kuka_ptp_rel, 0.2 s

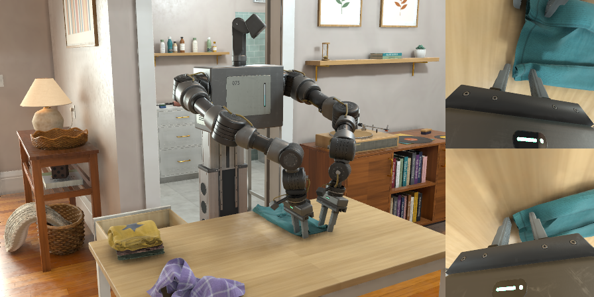R joints 74 4 -102 52 -63 6 49, 582 -56 817, -7 21 -98, -100 -1 7, 39. L joints 74 4 -103 53 -62 7 50, 579 56 816, -7 -21 -98, -100 0 7, 39. Torso joints 806. Base. Camera 1830 -1005 1445, -87 45 -21, 46 89 -1

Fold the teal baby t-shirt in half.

R: PTP_REL {A1 -0.10, A2 -0.16, A3 -0.10, A4 -0.40, A5 0.08, A6 0.13, A7 -0.19}
L: PTP_REL {A1 -0.10, A2 -0.16, A3 -0.12, A4 -0.49, A5 0.10, A6 0.19, A7 -0.26}
